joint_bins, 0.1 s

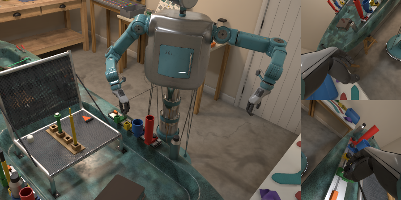R joints -13 38 -5 117 54 -62 -33, 325 -256 61, 0 0 -100, 66 75 0, 20, tips 15 28 124, 24 63 125, 6 64 125. L joints 28 87 -30 104 94 -69 -26, 364 459 245, -24 20 -95, -73 61 31, 40, tips 15 -19 124, 24 -74 125, 6 -74 126. Torso joints 466. Base. Camera 1652 123 1066, -82 -14 -55, -21 98 6

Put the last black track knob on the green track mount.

128 128 128 128 128 128 128 16 128 128 128 128 128 128 128 128 128 128 128 128 128 128 128 128 106 128 128 128 128 128 128 128 128 128 128 128 128 128
